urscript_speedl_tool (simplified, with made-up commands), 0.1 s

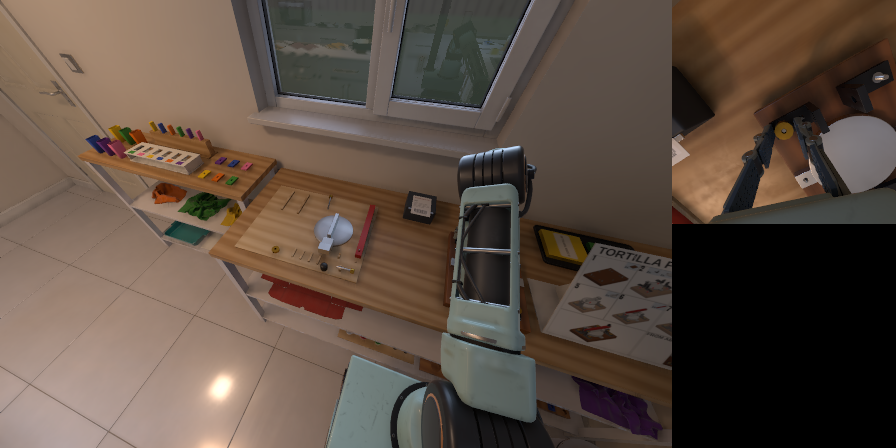R 486 667 526, 0 100 0, 81 0 -59, 36. Base. Camera 730, 0 75 66, 100 0 0

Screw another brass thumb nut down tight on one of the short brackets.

speedl(in_tool([-0.002, 0.000, 0.004, -0.01, -0.01, -2.08]), a=5)
rq_move(189)
set_base([0.000, 0.000, 0.00])
